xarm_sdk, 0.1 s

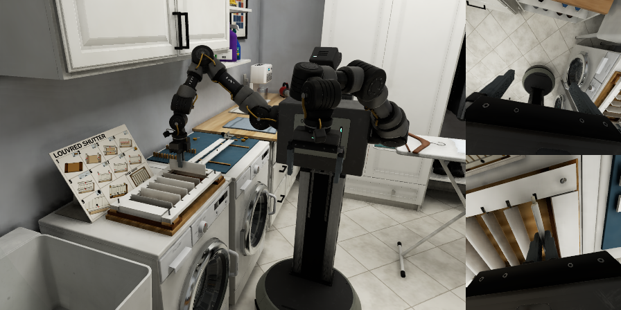R 228 -601 102, 0 0 -100, -100 -3 0, 8. L 605 59 336, 0 0 -100, 0 -100 0, 110. Base. Camera 1396 181 692, -85 -38 -37, -41 91 0
right.set_servo_cartesian([227.8, -600.6, 101.6, 179.9, -0.2, -88.1])
right.set_gripper_position(59)
left.set_servo_cartesian([605.1, 59.5, 335.7, -180.0, 0.0, 0.0])
left.set_gripper_position(850)
base.move(0.0, 0.0, 0.0)

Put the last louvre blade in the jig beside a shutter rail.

right.set_servo_cartesian([228.4, -600.6, 94.3, 179.9, -0.2, -88.2])
right.set_gripper_position(0)
left.set_servo_cartesian([605.1, 59.4, 335.7, -180.0, 0.0, 0.0])
base.move(0.0, 0.1, 0.0)
